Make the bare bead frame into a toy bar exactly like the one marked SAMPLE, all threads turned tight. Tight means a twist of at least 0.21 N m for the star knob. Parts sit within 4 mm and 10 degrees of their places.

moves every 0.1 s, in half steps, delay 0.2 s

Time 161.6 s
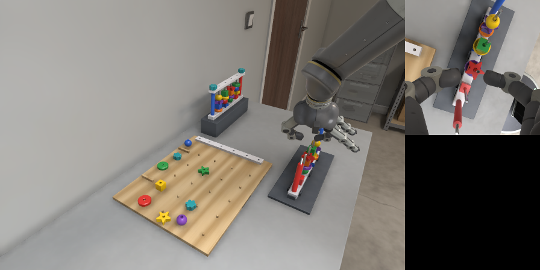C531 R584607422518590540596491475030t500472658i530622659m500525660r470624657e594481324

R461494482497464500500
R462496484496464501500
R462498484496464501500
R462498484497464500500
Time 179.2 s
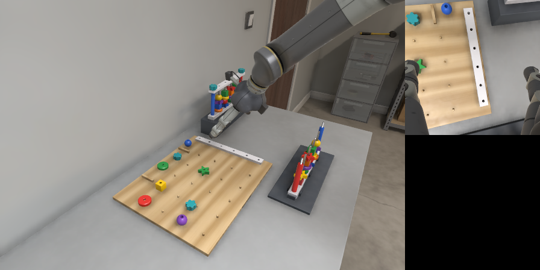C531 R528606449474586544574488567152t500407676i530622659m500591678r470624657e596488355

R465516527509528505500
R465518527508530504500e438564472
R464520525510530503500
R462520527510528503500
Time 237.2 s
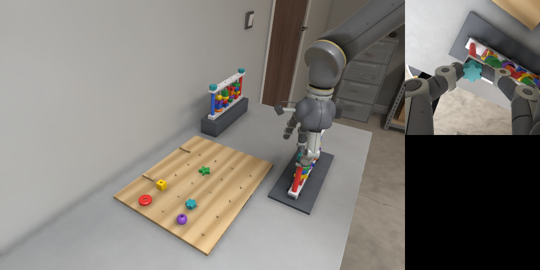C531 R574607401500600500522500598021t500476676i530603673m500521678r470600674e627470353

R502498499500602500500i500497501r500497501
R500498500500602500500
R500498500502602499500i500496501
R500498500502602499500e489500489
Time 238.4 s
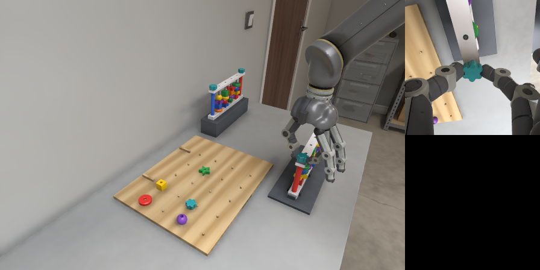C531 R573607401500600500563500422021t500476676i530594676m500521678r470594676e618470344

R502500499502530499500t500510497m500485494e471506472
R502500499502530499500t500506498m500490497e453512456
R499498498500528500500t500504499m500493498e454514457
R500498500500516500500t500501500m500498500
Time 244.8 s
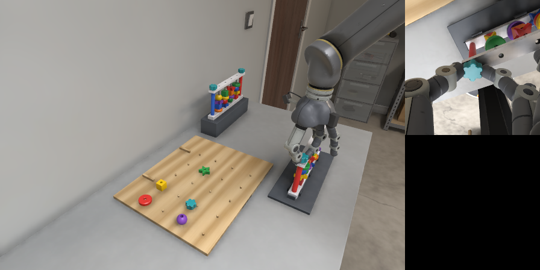C531 R573607401500600500592500540021t500477676i530595676m500522678r470595676e616471343

R500498500502606499500
R500500500502606499500
R500498500500608500500
R502498499500604500500
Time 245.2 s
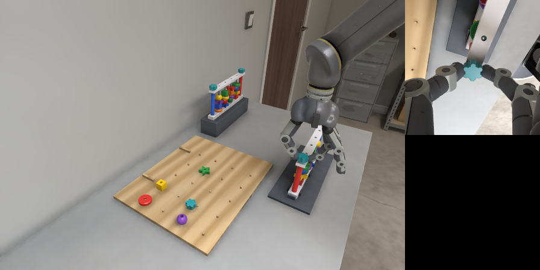C531 R574607401500600500591500459021t500477676i530595676m500522678r470595676e612472338

R500498500500584500500
R500498500500562500500
R500500500500554500500
R502500499502550499500t500509497m500487495e460520465
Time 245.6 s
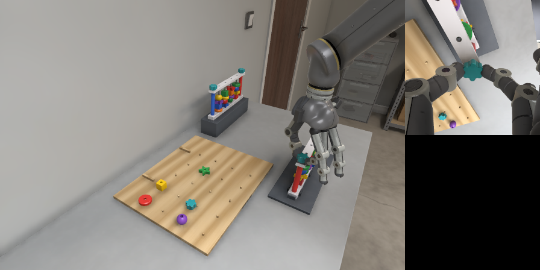C531 R574607401500600500542500409021t500477676i530595676m500522678r470595676e606474333

R500498500502532499500t500503499m500495499e457522460
Rt500499500m500501500e474516477
Rt500498500m500502500
Rt500497500m500503500
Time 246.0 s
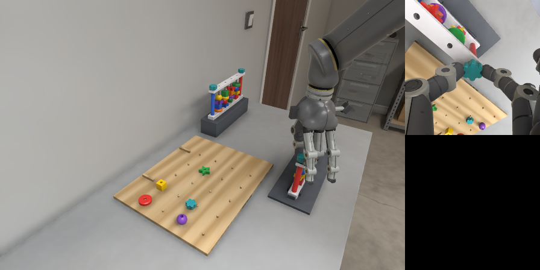C531 R573607401500600500514500401023t500476676i530595676m500522678r470595676e599477327

R499500498500500500500t500496500m500503500
R500500500t500495500i500513493m500505500r500513493
Ri500517491r500517491
Ri500520487r500517490
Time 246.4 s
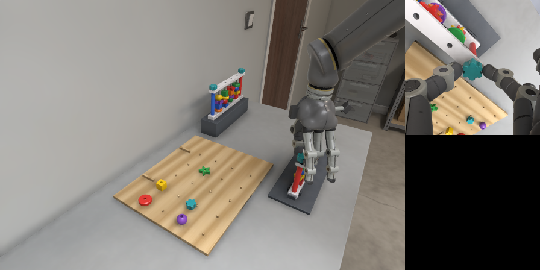C531 R573607401500600500514500401030t500472676i530595676m500526678r470595676e598478326

Ri500515489r500515490
Ri500512490r500513490e495502496
R502500499500494500500i500508494
R499500498500460500500i500505496r500505496
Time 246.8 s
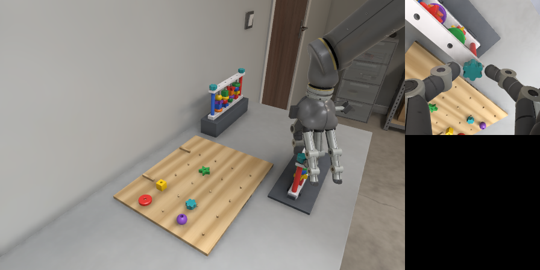C531 R573607401500600500514500401036t500469676i530616664m500529678r470615665e598478326

R500500500500420500500
R501500502500402500500r500501499
R501498502500398500500i500503497
R500498500500398500500
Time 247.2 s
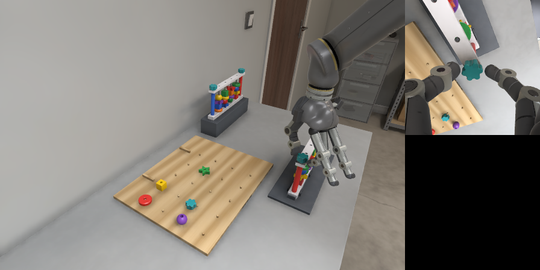C531 R574607401500600500553500415036t500469676i530622660m500529678r470625657e601476328

R500500500500400500500r500503497
R500500500498400501500
R500500500498398501500
R500498500500398500500i500504496
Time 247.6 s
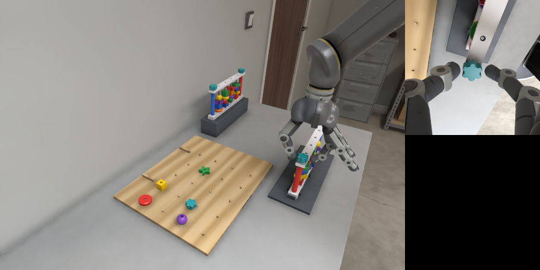C531 R574607401500600500597500477036t500469676i530622660m500529678r470622660e608473334

R500500500500400500500
R500500500500400500500
R500500500500400500500
R500500500500400500500
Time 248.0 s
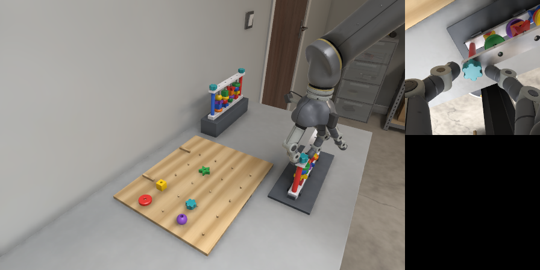C531 R574607401500600500589500545036t500469676i530622660m500529678r470622659e613471339

R500500500500398500500
R502498499500398500500
R502498499500400500500
R500500500500400500500
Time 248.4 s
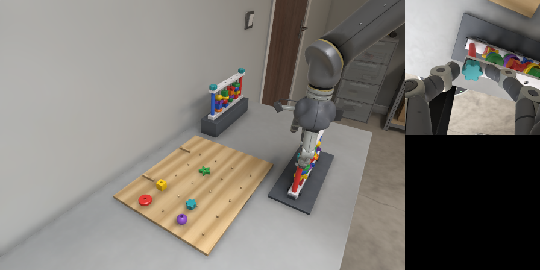C531 R573607401500600500521500598036t500469676i530622660m500529678r470622659e617470343

R498500501499398498500
R500500500499398498500
R500500500498400501500
R500500500498400501500
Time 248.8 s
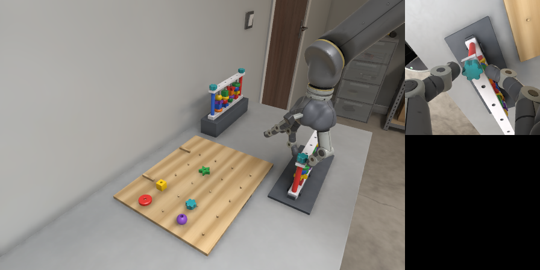C531 R573607401500600500446500584036t500469676i530622660m500529678r470622659e621470346

R501500502500400500500
R500500500500398500500
R500500500500398500500
R500500500500400500500
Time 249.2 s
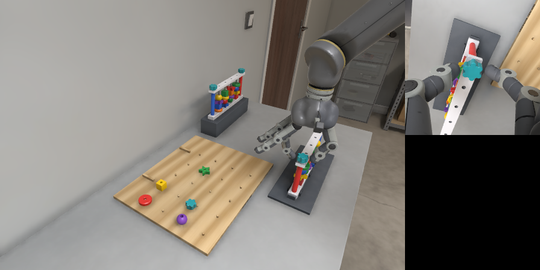C531 R574607401500600500402500521036t500469676i530622660m500529678r470622659e624470350

R500500500500400500500
R500500500500398500500
R500500500500398500500
R500500500500400500500
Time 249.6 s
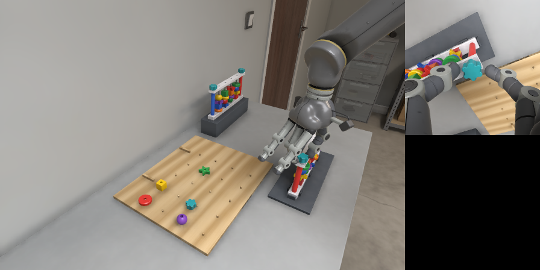C531 R573607401500600500416500446036t500469676i530622660m500529678r470622659e627470353

R500500500500400500500
R502500499500398500500
R501500502500404500500t500504500i500503497m500497500r500503497
R500500500500440500500t500505500m500495500
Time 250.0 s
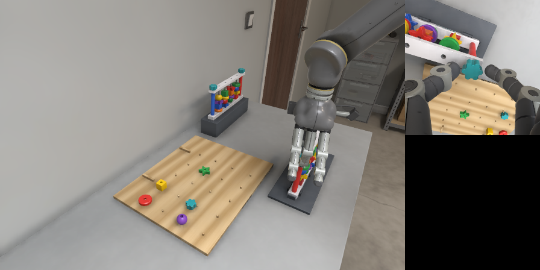C531 R573607401500600500480500402036t500469676i530622660m500529678r470622659e630470356

R500500500500480500500t500505500
Rt500505500m500495500r500503497
R500500500500506500500t500505500m500495500
R500500500500542500500t500501500m500495500
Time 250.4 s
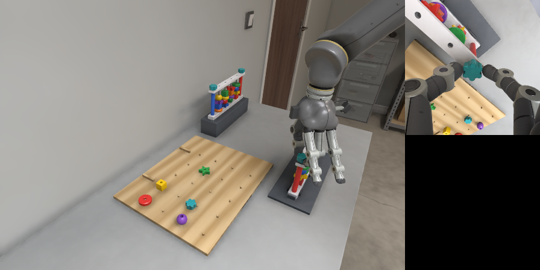C531 R574607401500600500517500401027t500474676i530621660m500525678r470621660e632470358

R500500500500582500500t500503499m500497499
R499500498500600500500t500507497i500501499m500490496r500501499
R500500500500602500500t500511496i500497503m500484494r500497502
R500500500500602500500t500512496i500493505m500483494r500494505
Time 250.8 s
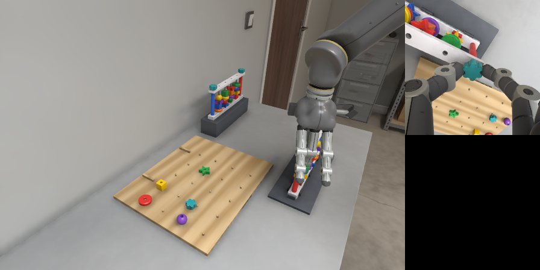C531 R574607401500600500475500403024t500475676i530621660m500523678r470621661e630470356

R500498500500602500500t500512496i500492506m500483494r500493505
R500498500500602500500i500492506r500495503
R500498500500602500500i500492505r500496503
R500498500500602500500i500494504r500493504
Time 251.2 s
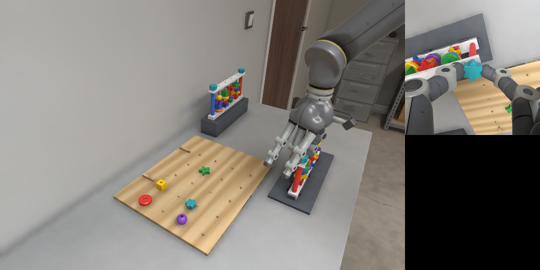C531 R574607401500600500413500450021t500477676i530613667m500521678r470612668e627470353

R500498500500602500500
R500498500500604500500i500496502r500497502
R500498500500602500500i500497502r500495502
R500498500500602500500i500497502r500496502
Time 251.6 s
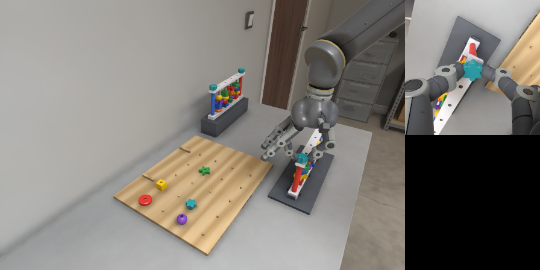C531 R573607401500600500404500527021t500477676i530606671m500521678r470604672e624470350

R502498499500602500500i500497501
R502498499500602500500i500499500r500496502
R500498500500602500500i500499500
R500500500500604500500i500496502
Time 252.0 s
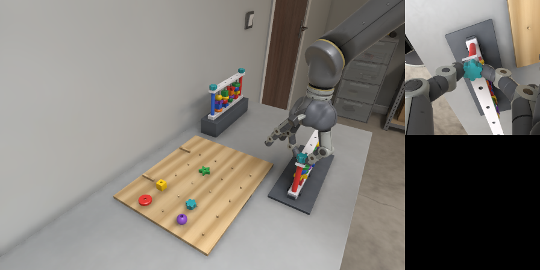C531 R574607401500600500452500588021t500477676i530601674m500521678r470601674e621470347

R500500500500606500500r500497501
R500498500500606500500
R500498500500606500500
R500498500500608500500
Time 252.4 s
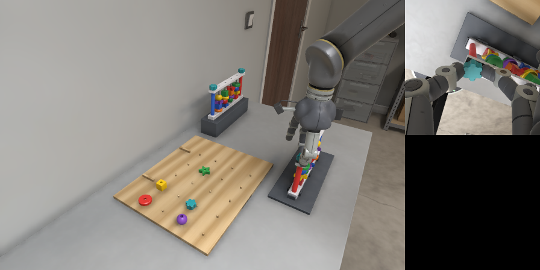C531 R573607401500600500531500595021t500477676i530598675m500521678r470596676e618470344

R502498499500608500500
R502498499500608500500
R500500500500608500500
R498500501500608500500
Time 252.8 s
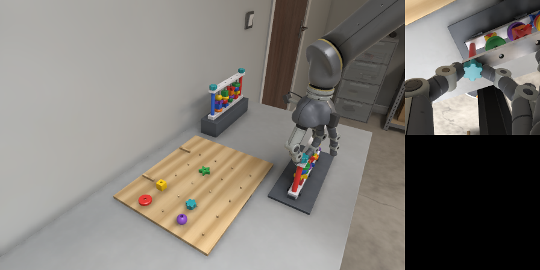C531 R574607401500600500591500541021t500477676i530598675m500521678r470595676e614471340

R500498500500606500500
R502498499500596500500t500508498i500499500m500488496r500499500
R500498500500556500500t500502499m500496499r500499500
R500498500500518500500t500499500i500501500m500501500r500501500
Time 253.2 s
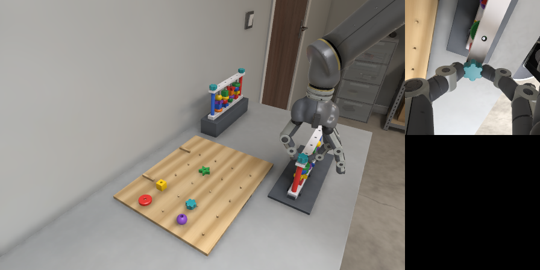C531 R574607401500600500592500461021t500477676i530598675m500521678r470595676e608473335

Rt500498500i500501500m500502500r500501500
Rt500497500m500503500
Rt500496500i500501499m500504500r500502499
R500500500t500494500i500514492m500505500r500515492
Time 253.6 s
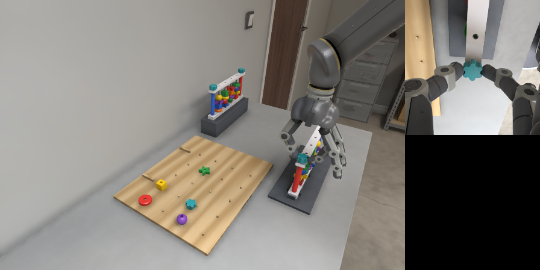C531 R574607401500600500584500446026t500474676i530598675m500524678r470596676e606473333

Rt500496500i500520487r500519489
Ri500519487r500521486
Ri500512491r500514489
Ri500508493r500510492
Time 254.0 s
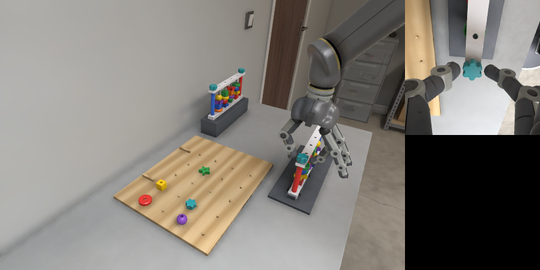C531 R574607401500600500585500447035t500470676i530610669m500528678r470608670e606473333

R500500500500486500500
R500500500500446500500i500503497
R500500500500410500500r500501499
R501498502500398500500
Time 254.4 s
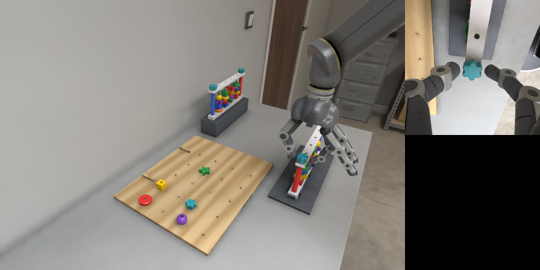C531 R573607401500600500590500456037t500469676i530623658m500529678r470624658e607473333

R500498500500396500500
R500500500500396500500
R500500500500396500500
R500500500500396500500
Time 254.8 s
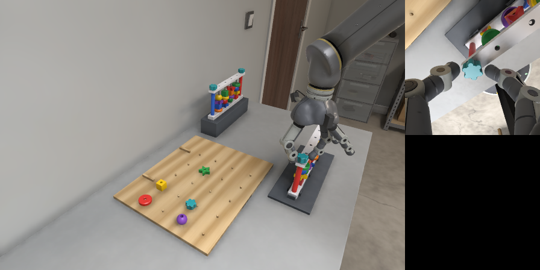C531 R574607401500600500595500532037t500469676i530624657m500529678r470624657e612471338

R500500500500398500500
R500500500500398500500
R500498500500396500500
R502500499500396500500
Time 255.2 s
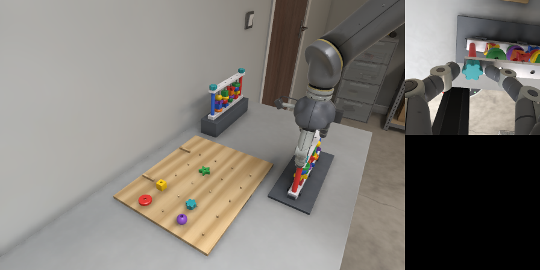C531 R573607401500600500542500591037t500469676i530624657m500529678r470624657e616470342

R502500499500396500500
R501500502500398500500
R498500501500398500500
R500500500499396498500
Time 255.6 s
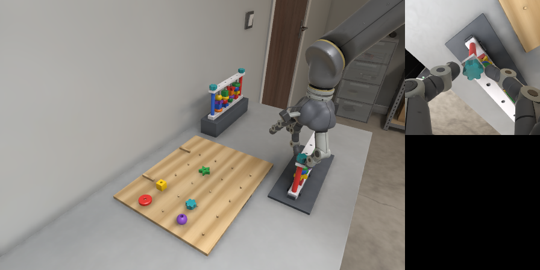C531 R574607400500600500463500593037t500469676i530624657m500529678r470624657e620470345

R500498500499396498500
R500500500500396500500
R500500500498398501500
R501500502500396500500
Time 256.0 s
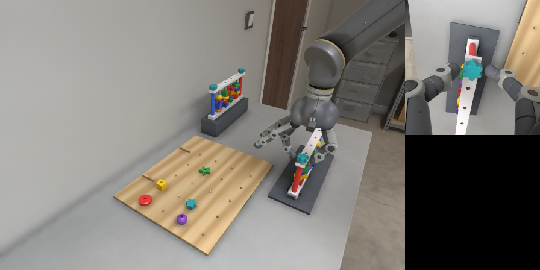C531 R573607401500600500412500547037t500469676i530624657m500529678r470624657e623470349

R501500502500396500500
R500500500500396500500
R500500500500396500500
R500500500500398500500
